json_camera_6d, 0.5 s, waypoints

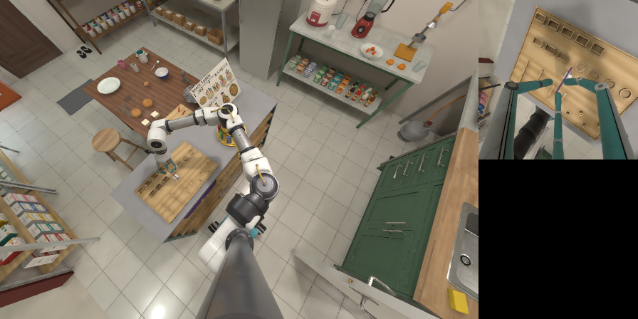R -441 69 986, -18 57 80, 58 -60 56, 28, tips 0 -20 199, 17 10 200, -18 10 199. Base. Head -50 68. Camera 1119, 0 -37 -93
{"arm": {"position": [-0.441, 0.069, 0.986], "rotation": [-0.794, -0.566, 0.222, 0.581, -0.595, 0.556], "gripper": 0.028, "thumb": [0.000, -0.020, 0.199], "index": [0.017, 0.010, 0.200], "middle": [-0.018, 0.010, 0.199]}, "base": [0.000, 0.000, 0.000], "head": [-0.865, 1.186]}

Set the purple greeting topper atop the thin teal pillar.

{"arm": {"position": [-0.443, 0.081, 1.013], "rotation": [-0.805, -0.550, 0.223, 0.593, -0.745, 0.304], "gripper": 0.028, "thumb": [0.000, -0.020, 0.200], "index": [0.018, 0.011, 0.200], "middle": [-0.018, 0.010, 0.199]}, "base": [0.000, 0.000, 0.000], "head": [-0.864, 1.186]}
